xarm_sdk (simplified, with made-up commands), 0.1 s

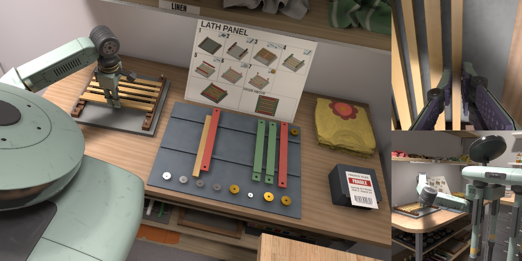R 641 124 865, 0 0 -100, -99 -12 0, 12. Base. Camera -45 -306 1682, 62 12 -77, 28 -96 8
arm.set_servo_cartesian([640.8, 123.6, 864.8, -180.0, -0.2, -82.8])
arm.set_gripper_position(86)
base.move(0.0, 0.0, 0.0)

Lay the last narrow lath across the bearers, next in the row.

arm.set_servo_cartesian([640.8, 123.6, 860.8, -180.0, -0.2, -82.8])
arm.set_gripper_position(1)
